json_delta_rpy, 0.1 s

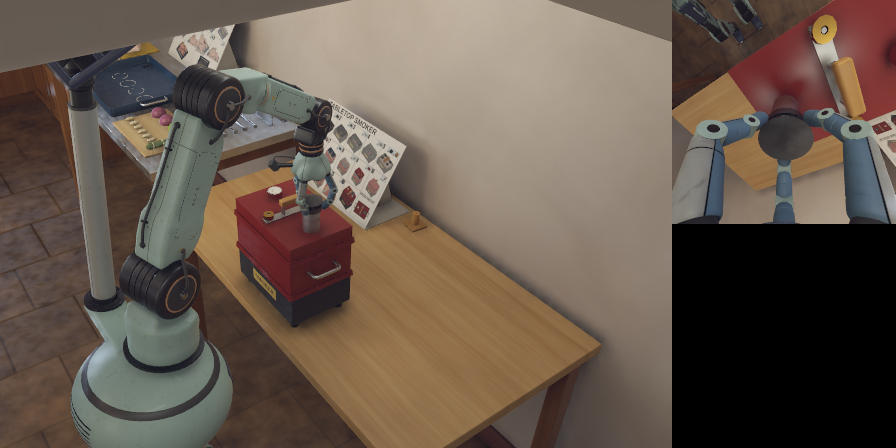R 443 140 354, -1 -1 -100, 87 50 -2, 46, tips 0 -29 146, 28 17 146, -28 16 146. Base. Camera -354 -1032 1301, 49 65 -58, 81 -59 2

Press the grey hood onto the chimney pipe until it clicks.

{"arm": {"grip": 0.33, "thumb": {"thumb_x": 0.0, "thumb_y": -4.9, "thumb_z": 1.0}, "index": {"index_x": 4.8, "index_y": 3.0, "index_z": 1.1}, "middle": {"middle_x": -5.1, "middle_y": 2.6, "middle_z": 1.2}}}
